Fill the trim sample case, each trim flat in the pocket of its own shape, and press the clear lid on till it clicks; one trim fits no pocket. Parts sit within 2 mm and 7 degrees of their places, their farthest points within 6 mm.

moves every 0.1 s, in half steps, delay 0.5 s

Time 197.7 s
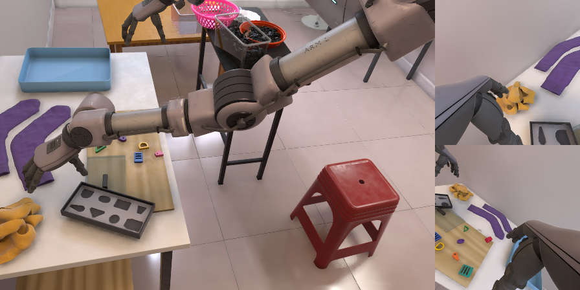C544 R462650520500600500403500476096t515488623i526605624m505606625r484606622l460602603e553572561 L424679398500600500597500524096t515512623i526395624m505394625r484394622l460398603e523600385

hold
B499498504
B498493516
B497486531
B496479546
B494473558
B493470564
B493468569
B494467571
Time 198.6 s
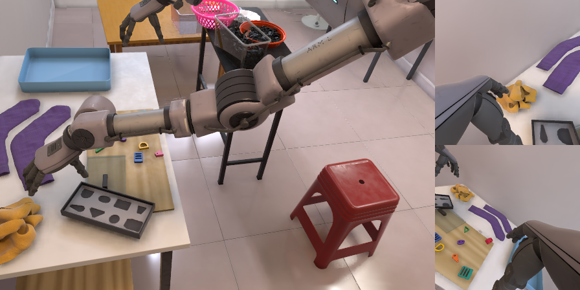C544 R456650517500600500405500470096t515488623i526605624m505606625r484606622l460602603e547572563 L427679393500600500595500531096t515512623i526395624m505394625r484394622l460398603e525600386

B494469568
B495472560
B495477550
B496483537
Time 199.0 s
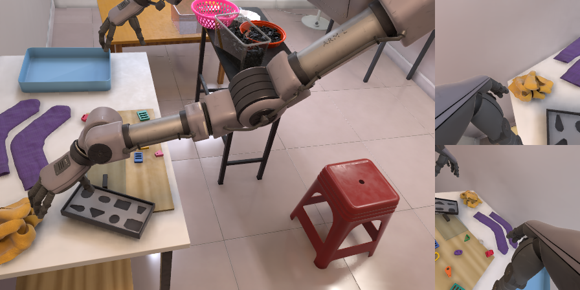C544 R441650505500600500413500451096t515488623i526605624m505606625r484606622l460602603e522572568 L436679377500600500587500549096t515512623i526395624m505394625r484394622l460398603e534600390

B498490522
B499496510
B497497511
B492492523
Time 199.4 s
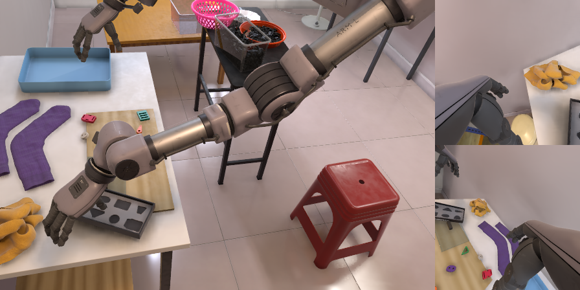C544 R430650493500600500422500438096t515488623i526605624m505606625r484606622l460602603e496572568 L446679366500600500578500562096t515512623i526395624m505394625r484394622l460398603e541601395

B488486539
B484480553
B482476563
B480475568
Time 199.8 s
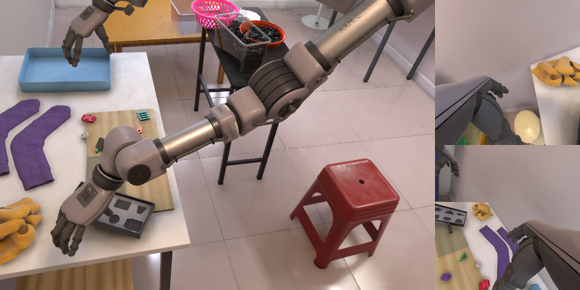C544 R427650488500600500425500434096t515488623i526605624m505606625r484606622l460602603e489572567 L450679363500600500575500566096t515512623i526395624m505394625r484394622l460398603e543600396

B480474570
B480474570
B482477563
B484481553
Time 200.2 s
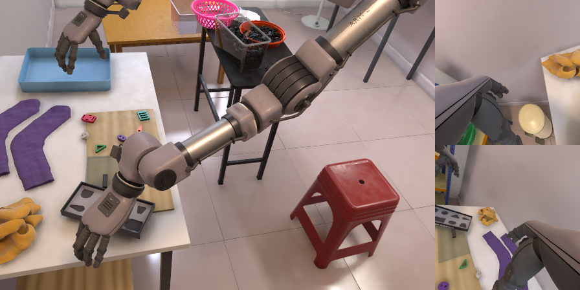C544 R423650475500600500438500422096t515488623i526605624m505606625r484606622l460602603e473572564 L468679355500600500562500578096t515512623i526395624m505394625r484394622l460398603e553600403

B488485541
B492490528
B496495513
B497498508
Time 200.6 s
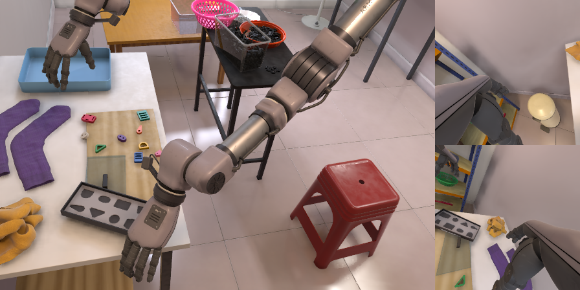C544 R422650460500600500453500412096t515488623i526605624m505606625r484606622l460602603e453572556 L488679351500600500547500588096t515512623i526395624m505394625r484394622l460398603e564600415

B493497517
B486494534
B479491548
B474488560
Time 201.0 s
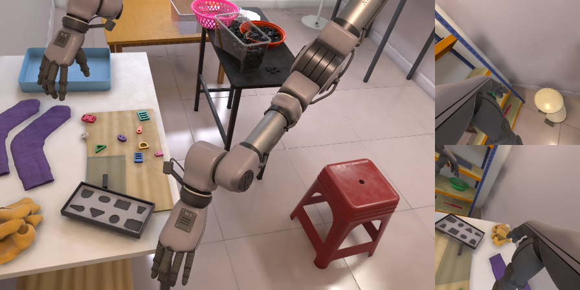C544 R423650453500600500462500408096t515488623i526605624m505606625r484606622l460602603e444572551 L498679350500600500538500592096t515512623i526395624m505394625r484394622l460398603e568600421

B471487567
B470486571
B471486569
B472487565
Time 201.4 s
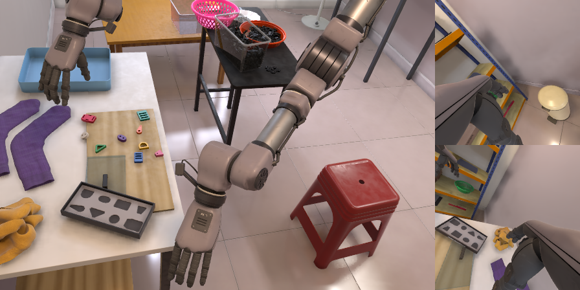C544 R427650446500600500470500405096t515488623i526605624m505606625r484606622l460602603e439572545 L511679350500600500530500595096t515512623i526395624m505394625r484394622l460398603e574600428

B476489557
B480491547
B485493534
B492496519
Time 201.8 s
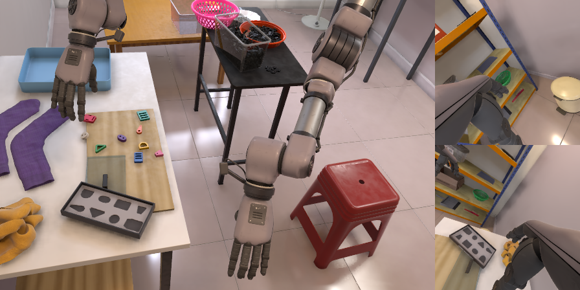C544 R438650432500600500491500400096t515488623i526605624m505606625r484606622l460602603e429572532 L541679357500600500509500600096t515512623i526395624m505394625r484394622l460398603e586600446

hold
hold
hold
hold
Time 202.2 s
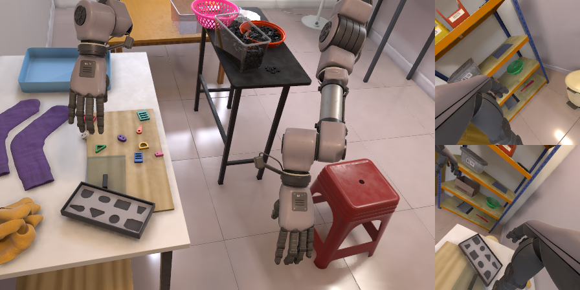C544 R448650425500600500507500400096t515488623i526605624m505606625r484606622l460602603e424572522 L561679366500600500493500600096t515512623i526395624m505394625r484394622l460398603e592601460

hold
hold
R500508500e500508500 L500508500e500508500
R500524500e500524500 L500524500e500524500
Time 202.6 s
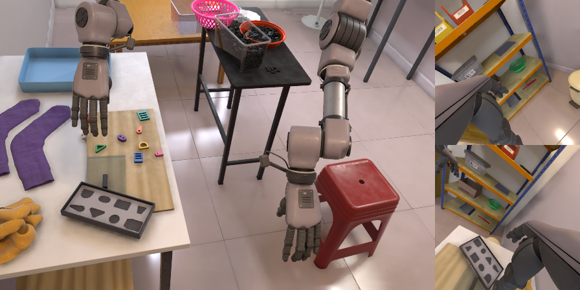C544 R448650424500600500507500400096t515488623i526605624m505606625r484606622l460602603e424572521 L562679366500600500493500600096t515512623i526395624m505394625r484394622l460398603e592600460

R500540500e502542501 L502540501e501536498
R500550500e510562507 L500548500e503536495
R500550500e512564508 L501548498e502534492
R500548500e508556506 L501546498e501536494
R501538498e500540500 L500540500e500540500
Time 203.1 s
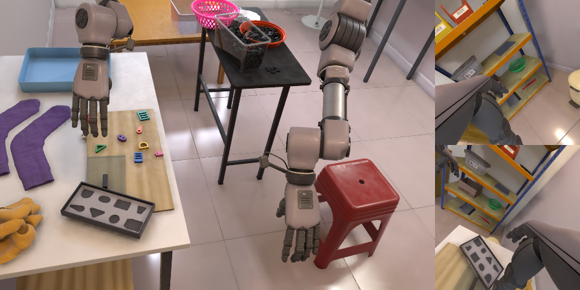C544 R448654424500600500507500400096t515488623i526605624m505606625r484606622l460602603e424574521 L562683366500600500493500600096t515512623i526395624m505394625r484394622l460398603e592603460

R500538500e498538499 L497540501e499542502
R500532500e492522494 L499532502e497544505
R500520500e484502488 L500520500e497542512
hold
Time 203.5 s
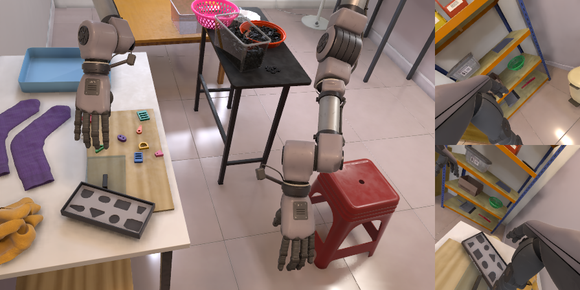C544 R448664424500600500507500400096t515488623i526605624m505606625r484606622l460602603e426587523 L562692366500600500493500600096t515512623i526395624m505394625r484394622l460398603e593610459

hold
hold
hold
hold
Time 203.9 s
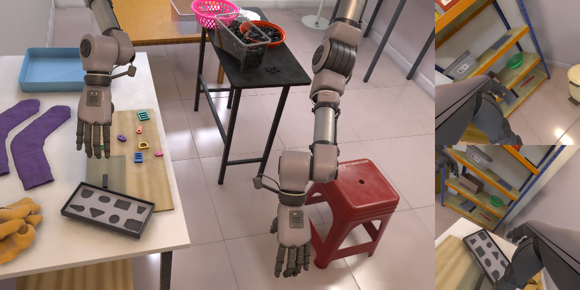C544 R448670424500600500507500400096t515488623i526605624m505606625r484606622l460602603e424592521 L562699366500600500493500600096t515512623i526395624m505394625r484394622l460398603e592620460

hold
Rr501490501l500498501 L500500500
Rr504458494l505476507
Rr505437467l511447495
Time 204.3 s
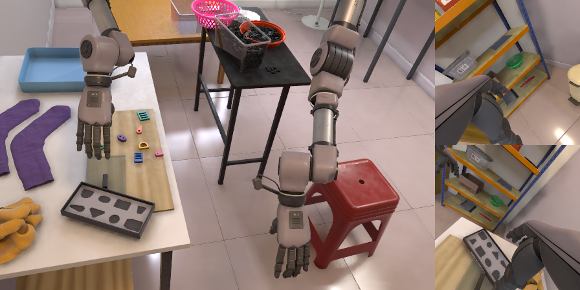C544 R448670424500600500507500400096t515488623i526605624m505606625r484606622l460602603e424591521 L562699366500600500493500600096t515512623i526395624m505394625r484394622l460398603e592620460

Rr504448447l512439467
Rr501477457l507461453
Rr500496478l502489465
Rr500499493l499502485
Rr500500495l500501494
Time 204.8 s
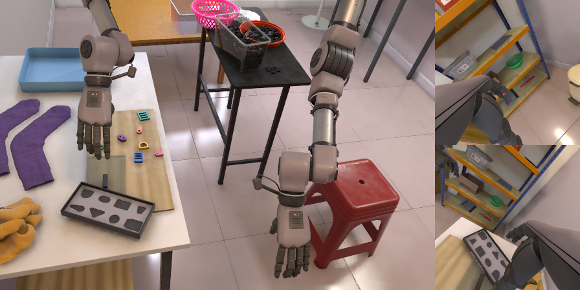C544 R448670424500600500507500400096t515488623i526605624m505606625r489551604l469562606e424591521 L562699366500600500493500600096t515512623i526395624m505394625r484394622l460398603e592620460

R496504494502502501500t500503501i500497501m500496500
R496510485504504500500t500507501i499493501m500493500r500501498
R499524469508510497500t500510501i499490501m500490500
R498540451514514498500t500511501i499490500m500489500
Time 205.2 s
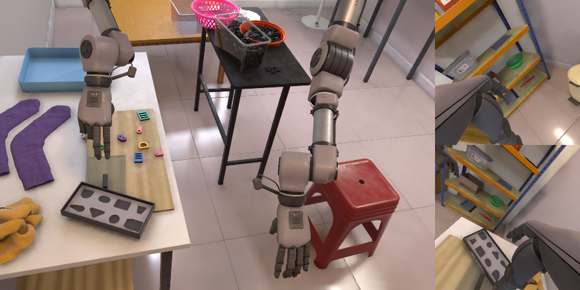C544 R448670424500600500507500400096t515488623i526605624m505606625r489539570l473538563e424591521 L562699366500600500493500600096t515512623i526395624m505394625r484394622l460398603e592620460

R501554432520518496500t500510500i499490500m500489500
R501564417524520496500t500511500i499490500m500489500
R498570409528522497500t500511500i499489500m500489500
R499574407529524500500t500511500i499490500m500489500
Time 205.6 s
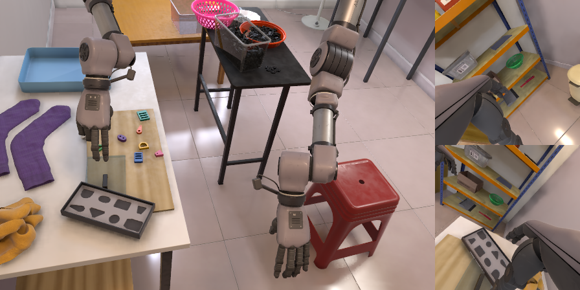C544 R447674419501600505501505400086t515496624i525596626m505598625r489540566l473538560e430603521 L561699366500600500493500600096t515512623i526395624m505394625r484394622l460398603e592620461

R498574418525522503500t500511500i499490500m500489500
R497574435521518503500t500510500i499490500m500489500
R498572453516514503500t500509500i499489500m500489500
R497558477t500509500m500489500
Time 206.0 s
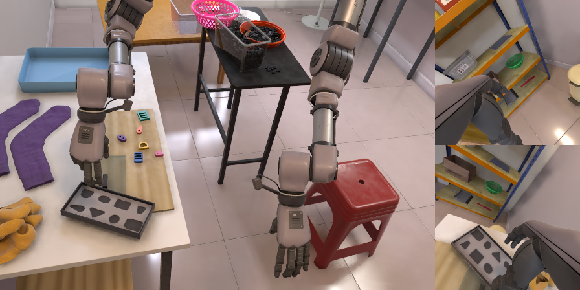C544 R448689402508597523487524404059t515509625i524583626m505584625r489540566l473537560e455629499 L562699366500600500493500600096t515512623i526395624m505394625r484394622l460398603e592620461

R495544496t500509500i499494500m500495500
R494524504t500504500i500495500m500496500
Rt500504500
Rt500504499i500496499m500497499r500500499l500500499
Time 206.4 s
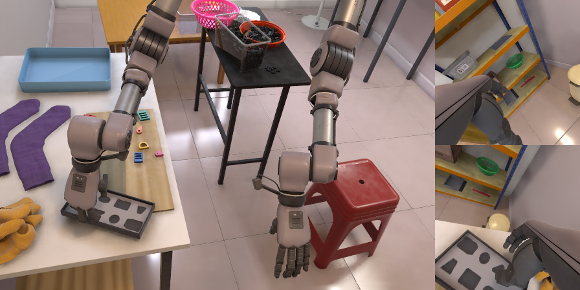C544 R448702390511593536477537410037t515520625i523572626m505572625r489540566l473537560e473629469 L562699366500600500493500600096t515512623i526395624m505394625r484394622l460398603e592620461

R497500501t500502500i500500499m500499500r500500499
Rr500499500
Ri500501500m500501500r500500501
R497500501l500500501
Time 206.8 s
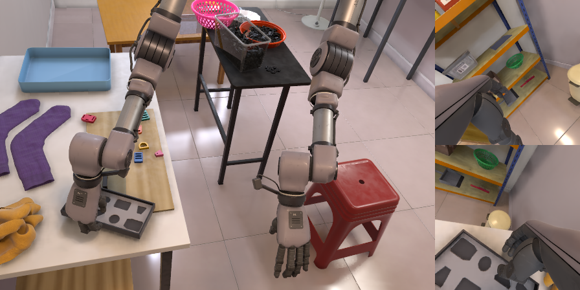C544 R448708389510593536475537410022t515528625i522565626m505565625r489540566l473538560e475628465 L562699366500600500493500600096t515512623i526395624m505394625r484394622l460398603e592620461

R496500500
hold
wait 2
R500510500
R502518501
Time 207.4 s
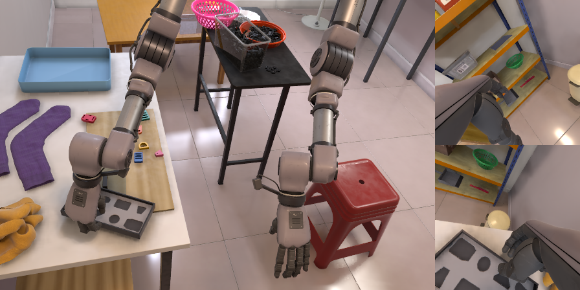C544 R447708389510593536475537410020t515529625i522564625m505564625r489540567l473537559e475628466 L562699366500600500493500600096t515512623i526395624m505394625r484394622l460398603e592620460

R502522501
R500524500
R500524500
R501522498
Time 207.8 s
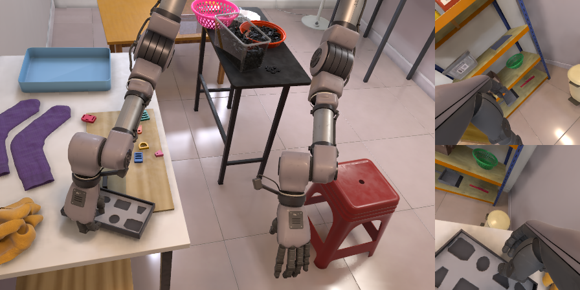C544 R447709389510593536475537411020t515529625i522564625m505565625r489540567l473538560e475627465 L562699366500600500493500600096t515512623i526395624m505394625r484394622l460398603e592620460

R500514500
hold
hold
hold
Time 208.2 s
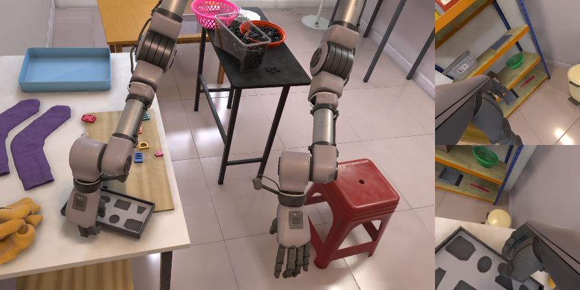C544 R447714389510593536475537411020t515529625i522564625m505565625r489540567l473538560e477625461 L562699366500600500493500600096t515512623i526395624m505394625r484394622l460398603e592620461

hold
hold
hold
R502500501
hold
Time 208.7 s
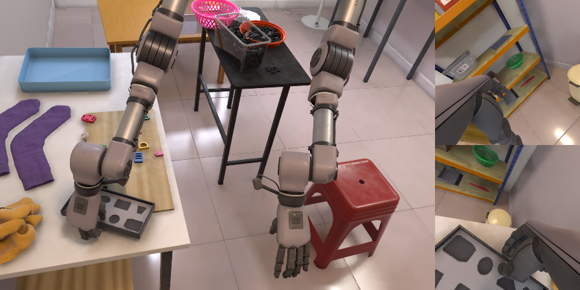C544 R447716389510593536475537410020t515529625i522564625m505565625r489540567l473538560e478624459 L562699366500600500493500600096t515512623i526395624m505394625r484394622l460398603e592620460

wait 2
Rt500503499m500499500
Rt500506499i500496500m500496500
Rt500505500
Ri500496500m500496500
Rt500503500i500496500m500496500
Rt500504500i500496500m500496500
R500500500t500505500i500496500m500495500
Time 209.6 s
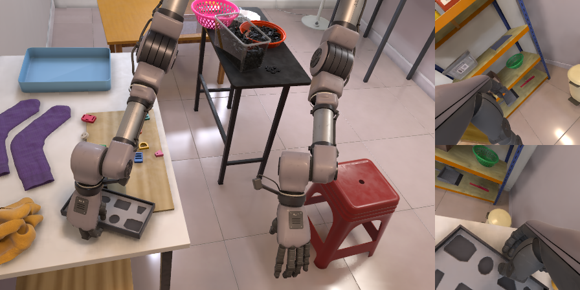C544 R448716389510593536475537410015t515533624i522563625m505562625r489540567l473538560e478625460 L562699366500600500493500600096t515512623i526395624m505394625r484394622l460398603e592620460

Rt500505500i500496500m500495500
Rt500506499i500496500m500495500
Rt500508499i500495500m500501500
Rt501507498i500498499m500497498r500500499
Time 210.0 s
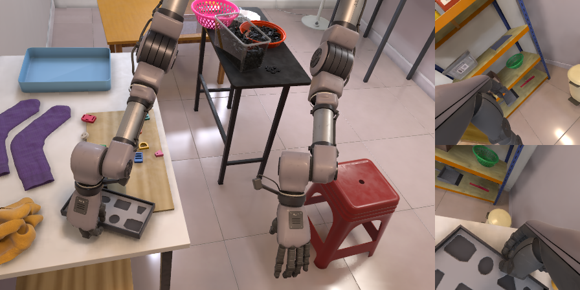C544 R448715389510593536475537411009t515535625i521558625m505558625r489540567l473538560e478625460 L562699366500600500493500600096t515512623i526395624m505394625r484394622l460398603e592620460

Rt502519493i499493496m500491495r500500497l500500498
Rt504528487i499487494m500486493
Rt504531484i499485493m500485492r500500497l500500497
Rt504530485r500500497
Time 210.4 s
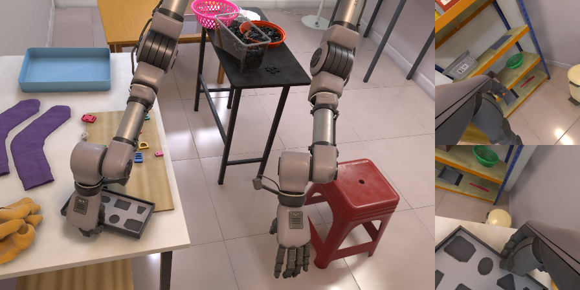C544 R448715389510593536475537410003t515537625i521555626m505556626r489540567l473538560e478625460 L562699366500600500493500600096t515512623i526395624m505394625r484394622l460398603e592620460

Ri499485493m500484491r500500497l500500498
Rt504529486r500500497l500500498
Rr500500497l500500498
hold
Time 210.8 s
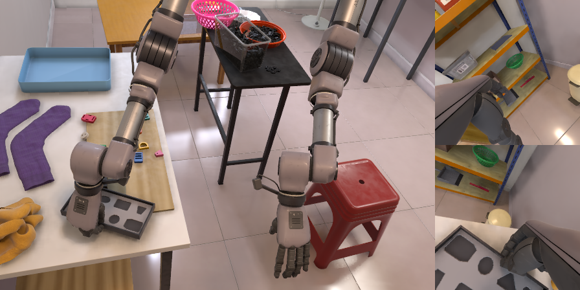C544 R448715389510593536475537410000t515540624i521554625m505555625r489540563l473538557e478625460 L562699366500600500493500600096t515512623i526395624m505394625r484394622l460398603e592620460

R500500500r500501497l500501498
R500492500
R500480500
R500464500r500501499l500501498
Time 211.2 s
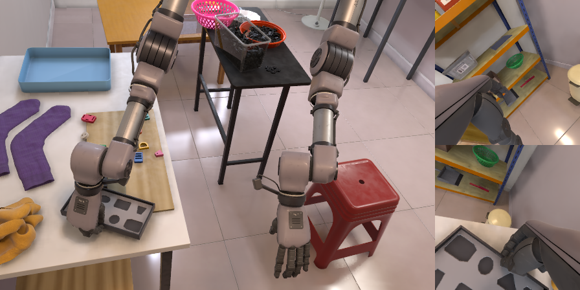C544 R448715389510593536475537410000t515540624i521554625m505555625r489540560l473538555e478625460 L562699366500600500493500600096t515512623i526395624m505394625r484394622l460398603e592620460

R503452503500494500500
R517458515495476497500
R532472526489460495500
R540486532489452495500r500501499l500501499
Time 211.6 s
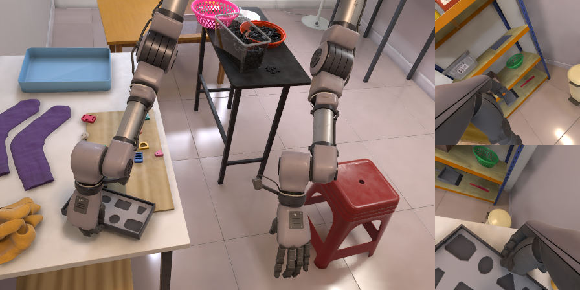C544 R448714389510593536475537410000t515540624i521554625m505555625r488541557l473538553e477626462 L562699366500600500493500600096t515512623i526395624m505394625r484394622l460398603e592620460

R542494533489450495500
R543498531489448495500
R542500533490448498500
R542498533492446498500
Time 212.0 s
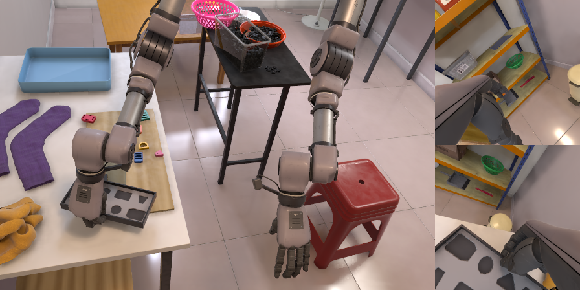C544 R451705392505595532491532406000t515540624i521554625m505555625r488542556l472539552e473632475 L562699366500600500493500600096t515512623i526395624m505394625r484394622l460398603e592620460

R542498533494446499500
R542498533496446500500
R542500533497448503500
R540500532497448503500
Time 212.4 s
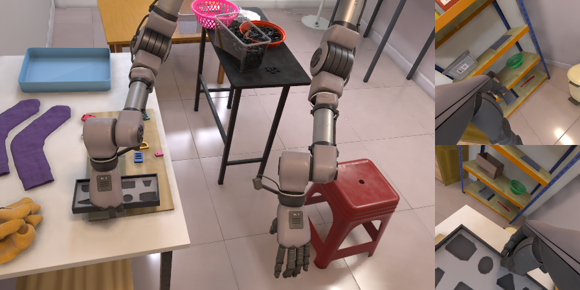C544 R462705400495597523533523409000t515540624i521554625m505555625r488543555l472540551e471635487 L562699366500600500493500600096t515512623i526395624m505394625r484394622l460398603e592620460

R542500533498446504500
R542498533499448506500
R544498534500448509500
R542498533502448510500
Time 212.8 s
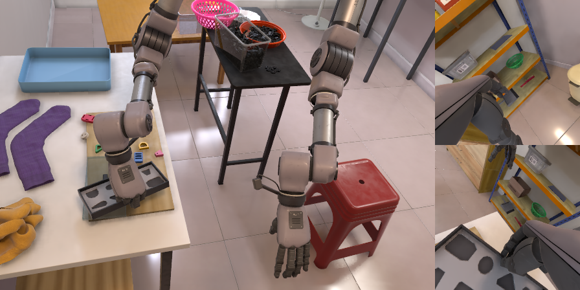C544 R469705407487598515563520425000t515540624i521554625m505555625r488543555l472540551e472637493 L562699366500600500493500600096t515512623i526395624m505394625r484394622l460398603e592620460

R541498530504448511500
R542500533506448511500
R544502534505448513500
R540508532507450514500
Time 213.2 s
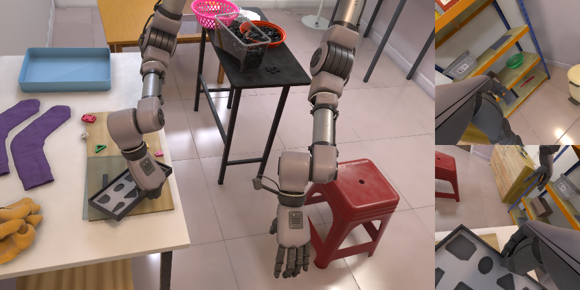C544 R480705415477597505589523460000t515540624i521554625m505554625r488543555l472540551e477639497 L562699366500600500493500600096t515512623i526395624m505394625r484394622l460398603e592620460

R538516528507454514500
R525534518505472509500
R509550509503490503500
R499542502501498503500
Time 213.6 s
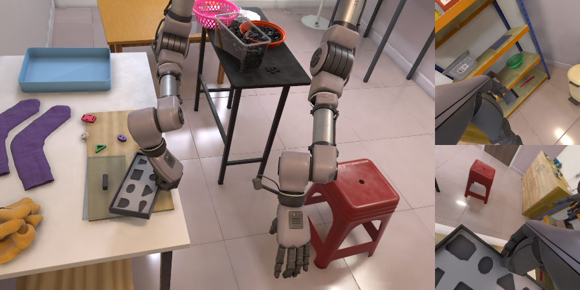C544 R489706422468595497595532498000t515540624i521554625m505554625r488543555l472540551e488642498 L562699366500600500493500600096t515512623i526395624m505394625r484394622l460398603e592620460

R501526498
R501518498
R500512500
R500506500
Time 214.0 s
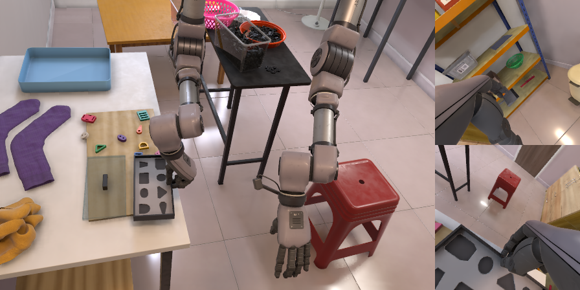C544 R493714425464593494592537516000t514540624i521554625m505554625r488543555l472540551e497643498 L562699366500600500493500600096t515512623i526395624m505394625r484394622l460398603e592620460

R500502500
hold
hold
R499504502t502516494i499493497m500492496
